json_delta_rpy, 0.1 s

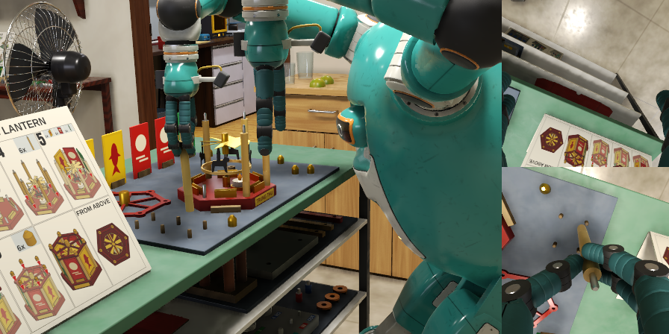R 466 83 176, 1 5 -100, 19 98 5, 2, tips 0 -10 145, 12 5 146, -12 13 147. L 327 354 254, 0 1 -100, 11 99 1, 126, tips 0 75 145, 12 -74 147, -12 -74 147. Base. Camera 355 1257 445, 0 -97 -26, -100 1 -4

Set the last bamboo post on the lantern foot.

{"right": {"position": {"x": -0.9, "y": -14.7, "z": 9.7}, "rotation": {"roll": 0.1, "pitch": -0.1, "yaw": 4.1}, "grip": 0.00}}
